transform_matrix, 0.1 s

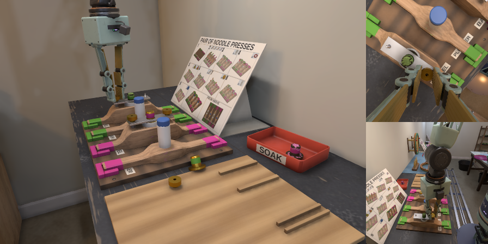R 548 177 99, 0 0 -100, -89 -46 0, 25. Camera 398 -697 329, 38 85 -37, 90 -42 -3
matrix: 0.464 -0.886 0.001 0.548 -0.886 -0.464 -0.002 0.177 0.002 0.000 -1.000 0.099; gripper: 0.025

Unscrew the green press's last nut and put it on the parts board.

matrix: 0.733 -0.681 0.002 0.548 -0.681 -0.733 -0.002 0.177 0.002 0.000 -1.000 0.099; gripper: 0.016
